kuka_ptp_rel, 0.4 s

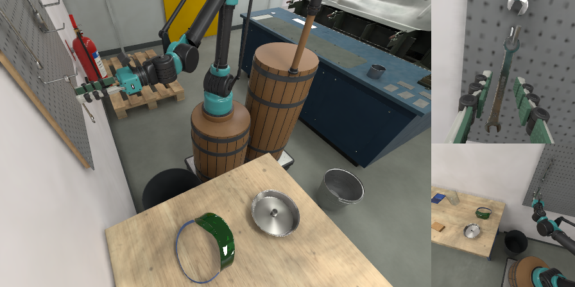R joints -32 -8 116 -85 31 -94, 799 167 293, 100 1 -5, 1 -100 0, 35. Camera 713 804 659, -33 -57 -75, -87 49 2

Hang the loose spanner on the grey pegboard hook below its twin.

PTP_REL {A1 -1.88, A2 -2.71, A3 -0.69, A4 -0.18, A5 1.89, A6 0.23}
GRIP(60.5)
